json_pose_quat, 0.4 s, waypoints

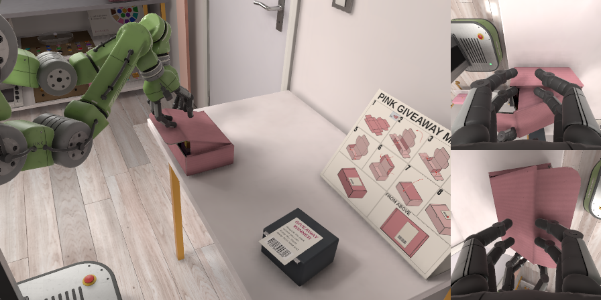R 488 66 872, 39 0 -92, -92 1 -39, 37, tips 19 -29 147, 18 23 146, -18 23 146, -18 -29 147. L 499 191 816, 0 -28 -96, 100 -2 1, 28, tips 18 22 147, 18 -22 147, -18 -22 147, -18 23 147. Base. Camera 179 -847 1434, 37 73 -58, 90 -44 2
{"right": {"position": [0.488, 0.066, 0.872], "rotation": [0.139, -0.689, 0.698, -0.140], "gripper": 0.037, "thumb": [0.019, -0.029, 0.147], "index": [0.018, 0.023, 0.146], "middle": [-0.018, 0.023, 0.146], "ring": [-0.018, -0.029, 0.147]}, "left": {"position": [0.499, 0.191, 0.816], "rotation": [0.101, 0.709, 0.691, -0.096], "gripper": 0.028, "thumb": [0.018, 0.022, 0.147], "index": [0.018, -0.022, 0.147], "middle": [-0.018, -0.022, 0.147], "ring": [-0.018, 0.023, 0.147]}, "base": [0.000, 0.000, 0.000]}

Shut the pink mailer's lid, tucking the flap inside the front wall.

{"right": {"position": [0.502, 0.067, 0.934], "rotation": [0.111, -0.693, 0.703, -0.115], "gripper": 0.042, "index": [0.018, 0.029, 0.146], "middle": [-0.018, 0.029, 0.147]}, "left": {"position": [0.496, 0.191, 0.803], "rotation": [0.091, 0.709, 0.693, -0.094], "middle": [-0.018, -0.029, 0.149], "ring": [-0.018, 0.029, 0.149]}}
